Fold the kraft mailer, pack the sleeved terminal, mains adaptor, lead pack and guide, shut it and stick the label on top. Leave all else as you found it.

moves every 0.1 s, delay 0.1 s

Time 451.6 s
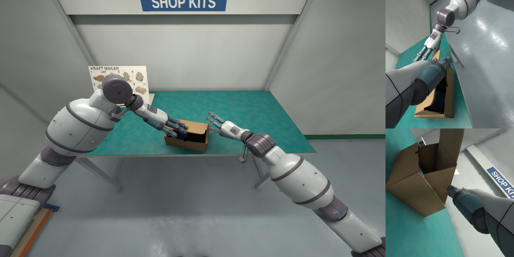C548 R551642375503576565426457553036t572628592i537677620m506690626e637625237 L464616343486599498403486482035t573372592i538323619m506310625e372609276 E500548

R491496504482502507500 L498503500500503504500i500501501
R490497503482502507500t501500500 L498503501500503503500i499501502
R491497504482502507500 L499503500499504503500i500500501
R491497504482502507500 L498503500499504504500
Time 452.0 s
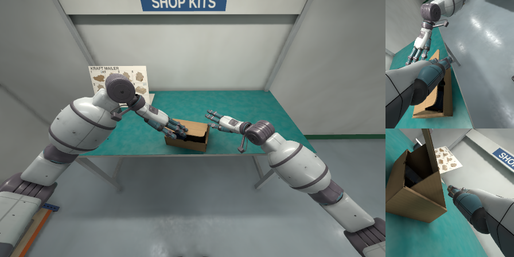C548 R547642376496590544432465565036t572628592i537677620m506690626e637622248 L463617343482598498403482487035t573372592i538323620m506309624e373608278 E500548

R492497504482502506500 L498503501499503504500
R491497504482502507500 L498504500499503503500m501502502
R491498504482502507500 L499505499500503503500
R491498504482502507500 L499505499500503504500
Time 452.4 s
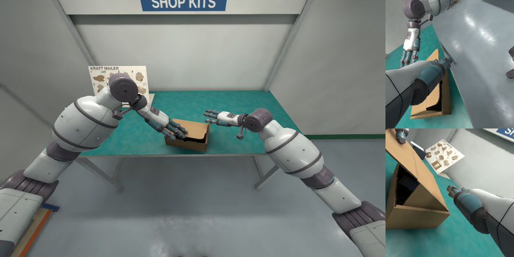C548 R543641376488597519437477574036t573628592i537677620m506690626e633620259 L462618343478597498403478492036t573372592i538323620m506309624e373607279 E500548

R491498504482502507500 L499505500500503504500m501503503
R491498504482501507500 L499506500500503504500
R492499504482502506500 L498507500500503504500
R491499504482502506500 L498506500499503504500m500503503
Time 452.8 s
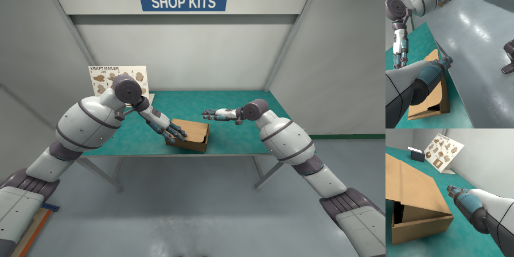C548 R539640377478597494440491580036t573628592i537677620m506690626e628619269 L462620343473596499404473496035t573372592i538323620m507310625e374606281 E500548

R491500504482502507500 L499506499499503504500e497492505
R491499504483502507500 L499506499500503504500m500503503e494488506
R492499504483502506500 L498506500500503504500m500503503e494488504
R491500504482502506500 L498508499m500503503e497495500
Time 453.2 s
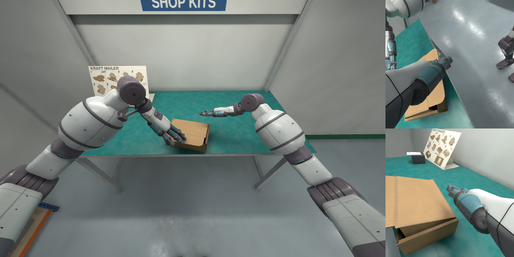C548 R535640377468590470443506582036t573628592i537677620m506690626e622618277 L461623343468595500405468500034t573372592i538323620m506312626e373603282 E500548

R490502504483502506500 L499510498m500503503e498500497
R484515499488502505500 L499514497m500503503
R478523495493501503500 L499513497
R478526490 L499513497m501502503
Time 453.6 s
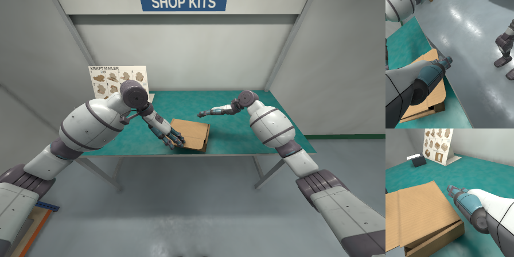C548 R529641377459577452444520580036t573628592i537677620m506690626e615619283 L460627342466594500406466502034t573372592i538323620m506313628e372603281 E500548

R482520489 L499512497
R489512492 L500508498m501501502
Lm501499500
Lm501498498
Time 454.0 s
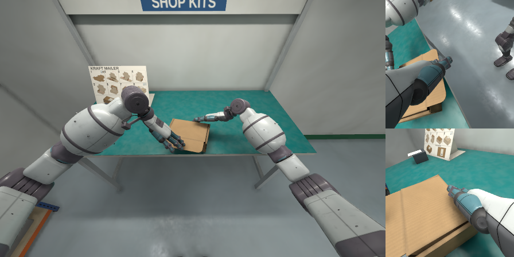C548 R522650373459576450443522579036t573628592i537677620m506690626e611623281 L460631341466594500406466502033t573372592i538323620m506313629e371604279 E500548

hold
R500501500 L499501500
R499500497 L498504498m501498498
R498500494 L497508495m501498498
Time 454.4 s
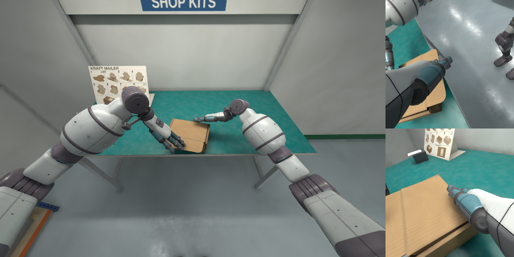C548 R522650373459576450443522580036t573628592i537677620m506690626e611623281 L460631341466594501406466502034t573372592i538323620m506312627e371604279 E500548

L497511495
R499500498 L498513496m501498498
L499513498
L500512499m501499498
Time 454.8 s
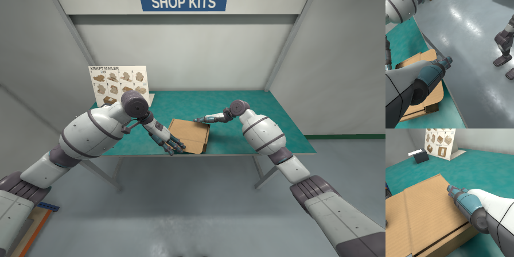C548 R521650372459576450444522580036t573628592i537677620m506690626e612624280 L459635340466594500406466501036t573372592i538323620m506308624e370605276 E500548

L500508500m501500500
Lm501500500
Lm500502502
Lm500501501
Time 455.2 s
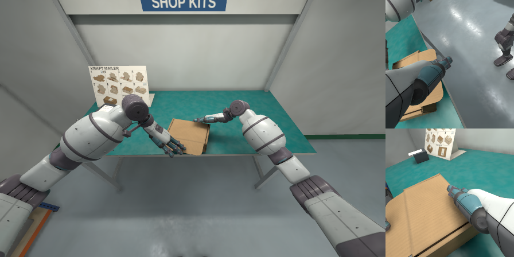C548 R521650372459576450444522580036t573628592i537677620m506690626e612624280 L459638339467594501406467501037t573372592i538323620m507307622e369606275 E500548

R501501501 Lm500502502
R503503503503497500500 Lm500504504
R505505506506494499500 Lm500505505
R506506507508492498500 Lm500505505
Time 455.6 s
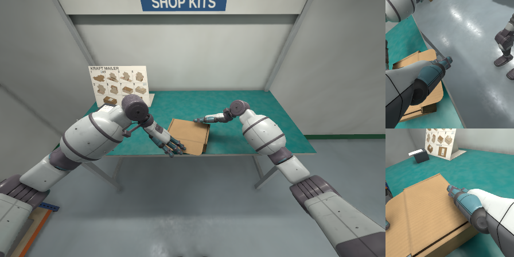C548 R522650372459577450442520579036t573628592i537677620m506690626e611624280 L459638339467595501405467501036t573372592i538323620m506308623e369606275 E500548

R506507507509492498500
R506507507509492499500 Lm500504505
R506507507508493499500 Lm500503504
R506506507508493499500
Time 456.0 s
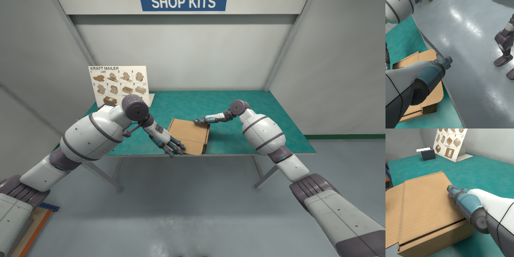C548 R524654375467583456434512574036t573628592i537677620m506690626e611623282 L459638339467595501405467502036t573372592i538323620m506309623e369606275 E500548

R506507506508492498500 Lm500505506
R506507506508492498500
R506507506508493499500 L500502500m500506507
R504505504505495499500 L501506502m500506507
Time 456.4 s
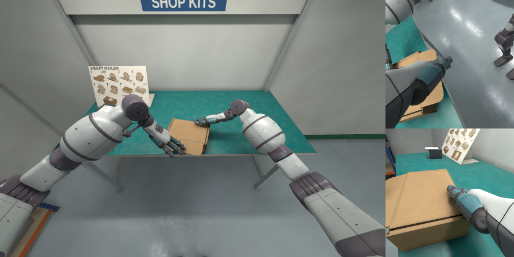C548 R527657378473589463426506567036t573628592i537677620m506690626e611622283 L459638339468595501405468502036t573372592i538323620m506309624e369606275 E500548

Rt499500500 L501511505
L501513507m501506507
L501513508
Rt498501501 L501512509m499505506
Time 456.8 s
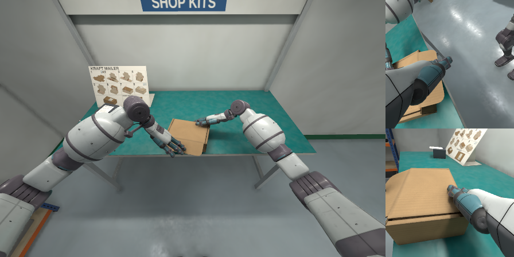C548 R528658379475591465423503564036t572628591i537677620m506690626e611622283 L460641341468595501405468502035t573372592i538323620m508310626e370608275 E500548

Rt500500501 L501512509500500503500
R500500500500500500500t499500501 Lm497505505
L500505503
Rt500500501 Lm496504504
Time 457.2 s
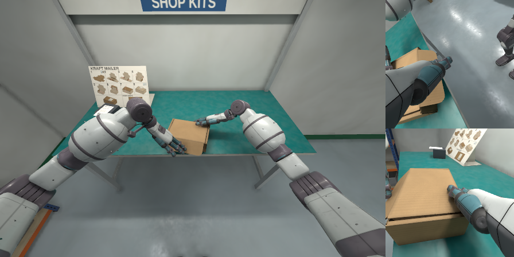C548 R528658379475590465423503564035t572628592i537677620m506690626e611622283 L461645344469595501405469503035t573372592i538323620m509311627e372609276 E500548

Ri500500499 L499503501m495504504
hold
Rt501500500i501500500 Lm495504504
R500501501t499500500
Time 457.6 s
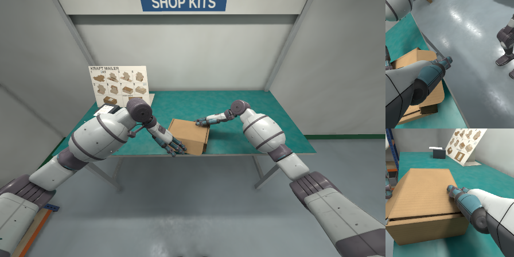C548 R528658379475590465423503564035t573628592i537677619m506690626e612622283 L461645344469595501405469503035t573372592i538323620m508311626e372609276 E500548

R500502501t499500500 Lm495504504
Rt497501500
Ri499500500
Rt498501500 Lm495504505
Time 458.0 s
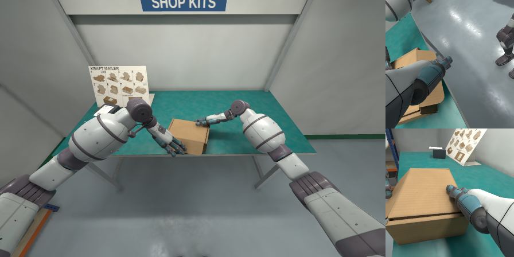C548 R528658379475590465423503564036t574627592i538678619m506690626e611622283 L461645344469595501405469503035t573372592i538323620m507311626e372609276 E500548

Rt499500500
Rt498500500 L500504503
L501507505m495504504
Rt497501500i501499501 L500503501500497503500m495503504
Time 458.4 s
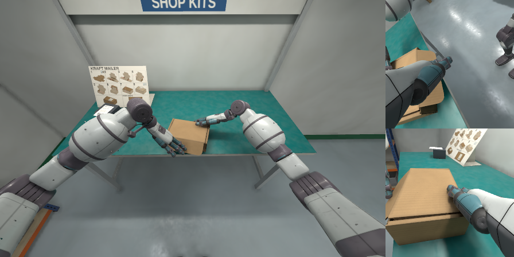C548 R528658379475591466423503564036t573628591i537678619m506690626e611622283 L461645344469595502405469503035t573372592i538323620m506311626e372609276 E500548

L497492490
Rt498501501 L492484476m495502502
L487481463m497507507
R497498497497503500500 L488484465m499501500
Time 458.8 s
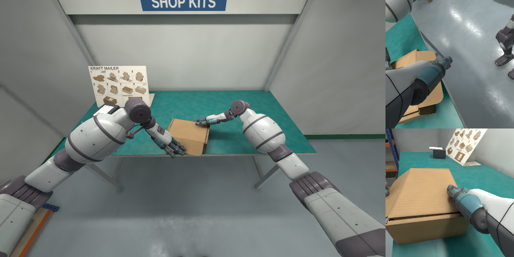C548 R528658379475590466423503564035t573628591i538677620m506690626e611622283 L459642339468595501405468502034t573372592i538323620m503312629e369607273 E500548

R493493493492508501500t498500501 L493487480m502496494
R491491491487512502500t500500501i500500499 L498489495m504491490
R490491491485513502500t500500501 L501489501
R490489491486513502500t499500500 L501489501
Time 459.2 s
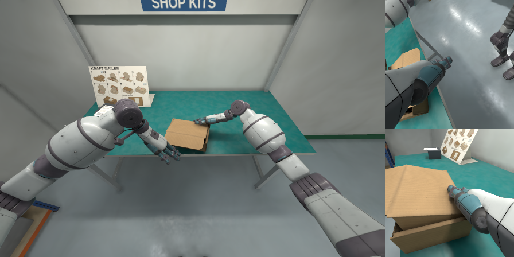C548 R526655377469586459430508571035t572628592i538677620m506690626e612623282 L456636330466594501406466501032t573372592i538323620m504316633e364604269 E500548

R490488490486512502500t501500500i500501500 L500489499m501500500
R492491491489510501500t500500499 L499491499
R496495495
Lm500500499
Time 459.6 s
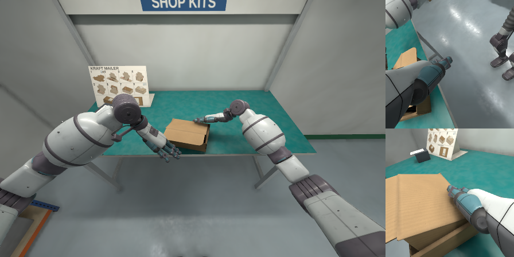C548 R521650372459576450443521579036t573628592i538678619m506690626e611624281 L456632330466594501406466501032t573372592i538323620m506315632e364603271 E500548

R500501500 Lm500500499
Lm500494492
hold
Ri500500499 L500500499
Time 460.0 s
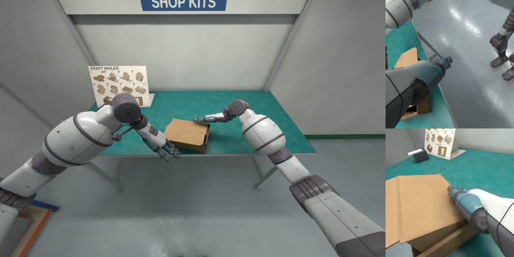C548 R521650372459576450443522579036t572628592i538678619m506690626e611624280 L456631330466594501406466501031t573372592i538323620m506318635e364603271 E500548

R500500499
Ri499500500
Ri500500501
Ri500500501 Lm500501500
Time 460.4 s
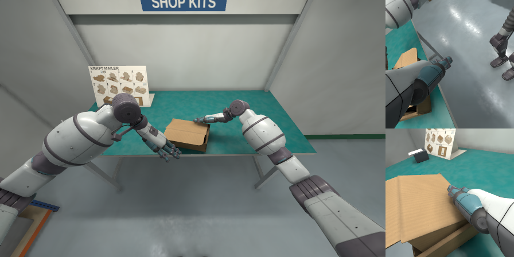C548 R521650372459576450443522579036t572628592i538678619m506690626e611624280 L456631330466594501406466501033t573372592i538323620m506314631e364603271 E500548

Lm500496495
Ri500499501 L501499501498500501500
L504493505492500502500
L508487509485500503500e519493535
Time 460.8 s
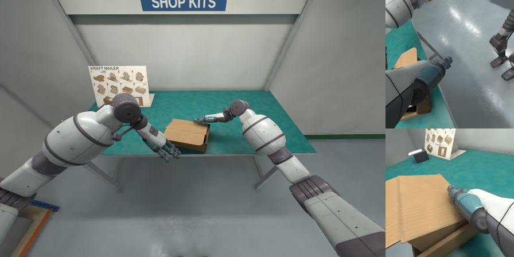C548 R521650372459576450443522580036t572628592i537678619m506690626e611624280 L456631330466594500406466501033t573372592i538323620m506315631e365603271 E500548

Ri501500500 L511484511480500504500i500500499m500501500e518480544
L511483511480500505500e516471545
L510483511480500505500m500501500e516468541
Ri500499501 L510484510480500504500m500493492e516469537
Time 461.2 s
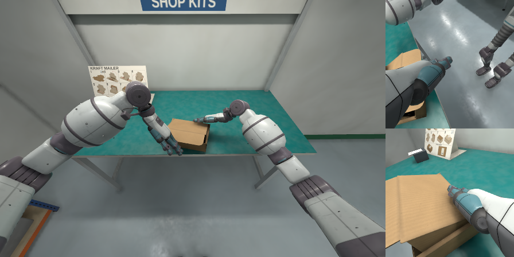C548 R521650372459576450443522579036t572628592i538678619m506690626e611624280 L460625333460589477408462511031t573372592i538323620m506317634e372596287 E500548

Ri499500500 L509487511483500503500e516473532
L508492512486500503500e515478526
Ri500499500 L507498515492500502500e511480520
R500499500i500499500 L505503517m500500499e507481515
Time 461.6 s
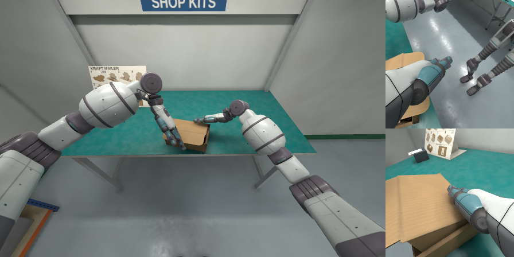C548 R521650372459576450443522579036t572628591i537678618m506690626e611624280 L463619337455578456410461521033t573372592i538323619m506313630e378585301 E500548

Ri500499501 L504508518e505483512
L504509519m498497496e505484512
R500500500500500501500i501500501 L503506513501499500500e503490507
Ri502498502
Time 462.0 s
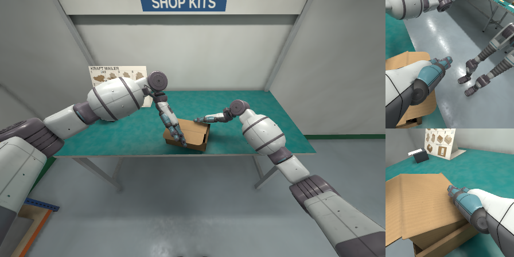C548 R521650372459576450444522580036t572628591i536678618m506690626e611624281 L465621344454576454411461524031t573372592i538323619m511317634e382577308 E500548

L500500502m494493491
Ri502497504 Lm493492490
L500500503m492492489
Ri503497504 L501503509503499499500m492492489
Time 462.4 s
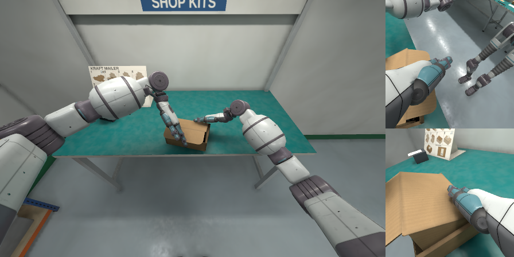C548 R521650372458575450444522580037t572628591i536679617m506690626e611624280 L466622345454576455411461524032t573372592i538323619m510315632e382576308 E500548

L502507515506500499500m491492488
L503510519508499499500m491492488
R499501498i503496504 L505511520510498498500m491492487
Ri503496504 L505511518513498497500m493492486
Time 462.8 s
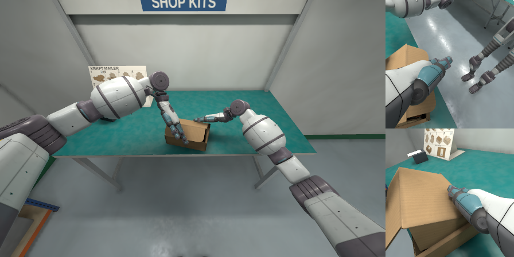C548 R521650372458575450444522580036t572628591i537678618m506690626e611624280 L466625350454579460411461523034t573372592i538323619m507312629e384577309 E500548

L504510515515499496500m495491485
Ri502498503 L503506509511499497500m497493486
Rt500500501 Lm498495488
Ri502498502 Lm498497493
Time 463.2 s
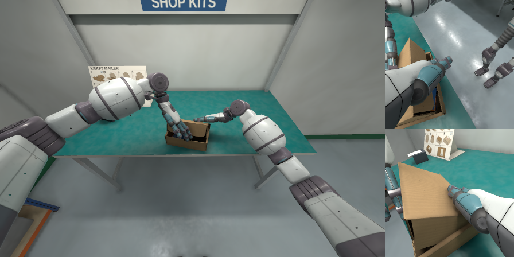C548 R521650372458575450444522580035t572628591i538676620m506690626e611624280 L468629357458587473409461516038t573372592i538323619m503305616e382578308 E500548

Ri501499501 Lm499499497
Rt500500501i500499501 L500501500501498500500m499500500
Ri500500499 L501503500507497498500m499500502
L501506501513495497500m499501504
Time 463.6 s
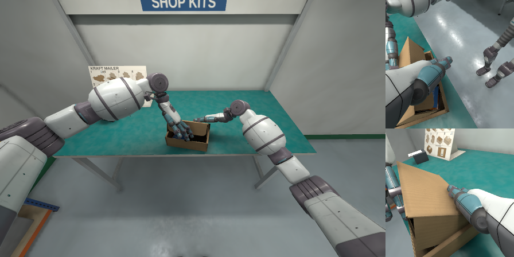C548 R521650372458575450444522580035t573628591i539676621m506690626e611624280 L468629357458587474409461515038t573372592i538323619m504304612e382578307 E500548

Rt501499501i500501499 L500507499516495496500m499501504e479500482
Rt501499501i499502499 L499506497516495496500m498502504e477499480
Rt500499501i499501499 L498505492516497497500m498502504
Rt500499501 L497504487514498497500m497502504
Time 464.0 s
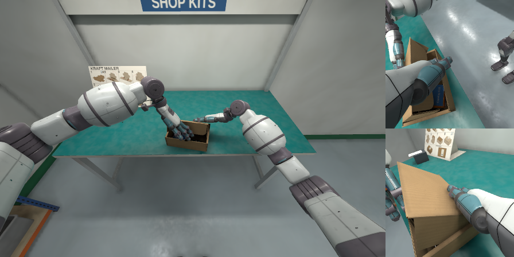C548 R521650372458575450444521580035t573628592i539677620m506690626e611624280 L468632357464593491407464503038t573372592i538323619m507305616e374578301 E500548

Rt500500501i499500500 L498501490508499498500m497503505
L499501495503499499500
Rt500500501 Lm497502503
Rt497500501 Lm497503504
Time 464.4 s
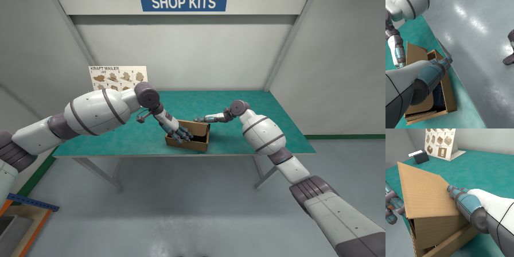C548 R521650372458576450444521580036t573628592i538678619m506690626e611624280 L468633354466594503406466497037t573372592i538323619m506307621e368578295 E500548

Rt496501501 L499500501m497504505
Rt500500501 Lm497505506
R501493500501498499500t500500501 Lm498504506
R503484499502495499500t501499500i501500500 Lm498503504
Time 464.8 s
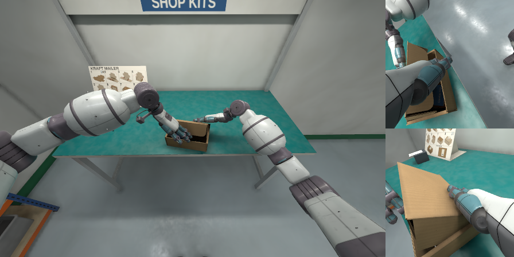C548 R521650372458576450443521580036t572628592i537678619m506690626e611624280 L468633354467594503406467497035t573372592i538323619m506310625e368579294 E500548

R503481497507492498500
R503485494513490497500t500500499 Lm498507507
R501486489514490497500 L500500500m498498497
R500484484512492498500
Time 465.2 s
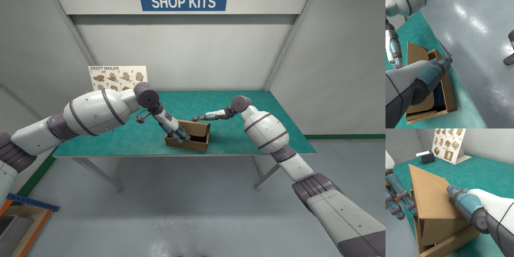C548 R523643370466583456435513575036t573627592i538678619m506690626e615622280 L468633354467594503406467497031t573372592i538323619m506318635e368579294 E500548

R498478477507495499500 Lm499493491
R496473471 Lm499493491
R496475470501498499500 Lm499494490
R496481472503496499500 Lm499494490
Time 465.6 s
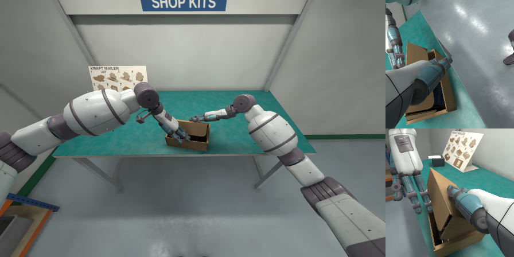C548 R522635362470588462431508572036t573628592i538678619m506690626e619621277 L468633354466594503406467497032t573372592i538323619m506316633e368578294 E500548

R500495480507492498500i500499501 Lm499496492
R504510489510489496500m501500499 Lm498498496
R505517495510489496500 L500500498502499499500m497498496
R504515498508490496500i502496504m501499501 L499500496504499499500m496497496
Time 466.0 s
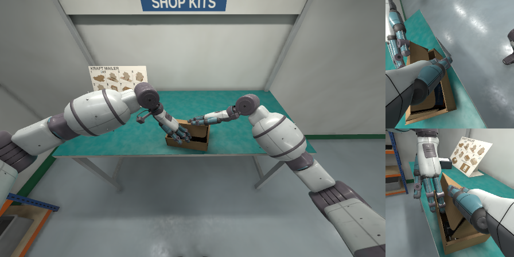C548 R522632354476592469425503566038t573628591i536680616m505691624e624620273 L468634354466594503406466497034t573372592i538323619m508312625e368579294 E500548

R503512499508491496500i502496504m501498502 L498502493504500499500
R503510499507492497500 L498502493504500499500m496498499
R502509499504495498500i502497504m501498503 L500502495503499498500
Ri501497504m502498503 L500500499502499499500
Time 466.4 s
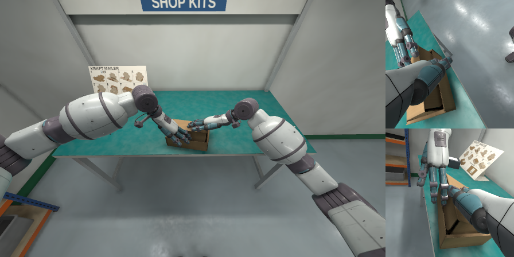C548 R524637354484596479418499557036t573628591i537677619m506690624e626620271 L467634351467594508406467496035t573372592i538323619m507310622e365579291 E500548

R500502500500499499500 L500500501m496499500
Lm496500501
hold
Ri500498502m501498503 Lm496500501
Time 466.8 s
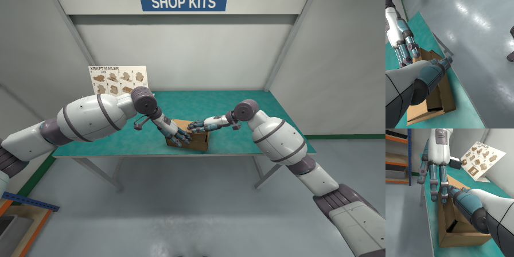C548 R524638354485597480417499556036t573628591i538676620m506690625e626620271 L467634351467594509406467496035t573372592i538323619m507310624e364579291 E500548

R501503501502497499500i500499501 L500500499501498499500
R503507502504495498500 L499501497503498499500m496500501
R503512501508492496500m501499501 L494497491500498500500m496499500
R503516498511489494500 L487490484493499501500m496499499
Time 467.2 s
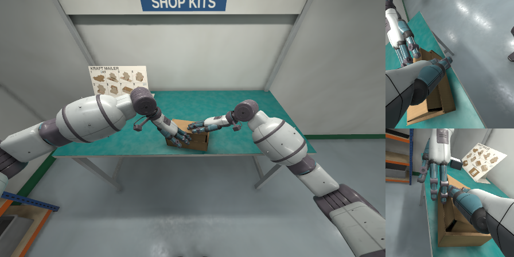C548 R525639355486597483416497554035t573628591i538676620m506690626e626620271 L467635350468594511405468495035t573372592i538323619m506310626e364579289 E500548

R503518497512487494500i500501500m502499501 L485482479490499501500m499500500
R503518500512488494500i500501499m502499501 L486478476492499501500m503500500
R503517501511489495500 L490475473495500501500m503501500
R502516502511490495500i499500499 L493474471
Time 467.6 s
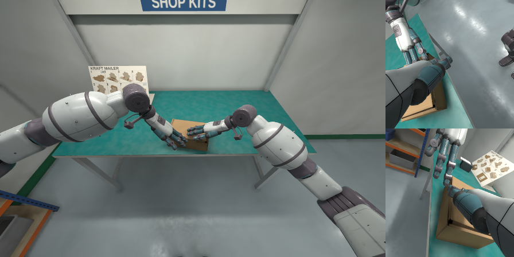C548 R527647355496600500407496537036t573628591i538677621m506691625e628620268 L461627341466594501406466498035t573372592i538323619m505310625e358574285 E500548

R502512502508492496500m502497502 L496480478m501500500
Ri500501499 L498490490
Rm504495505
Rm505496505
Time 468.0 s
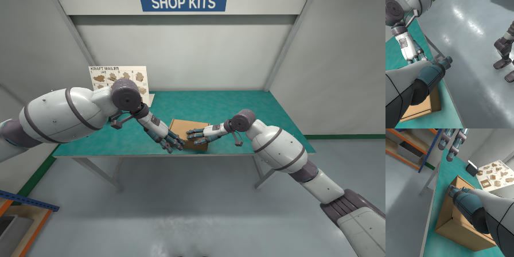C547 R528650357498599510405495529037t573628591i537678618m504692622e629620267 L459620334466594500406466498035t573372592i538323619m506310625e356572284 E500548

Ri501499501m505492509
Rm505492509 L500500499
R502500500499499498500i500499501m505494506 L500496499e499495501
R512486505499500500500i500499501m506494507 L499483500500502500500e500490504
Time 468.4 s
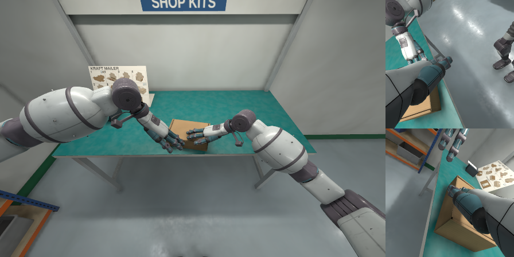C548 R527650357497599510405494529037t573628591i538678619m505691623e629620266 L460620334466594499406466498035t573372592i538323619m506310626e356572283 E500548

R525473511500501503500m505496505 L500470501500505500500e501487507
R535469517501502505500m500498503 L501467499500510500500
R540476520501502505500m497502498 L501471498500513501500
R543483522501502505500m496503497 L500474499499515501500
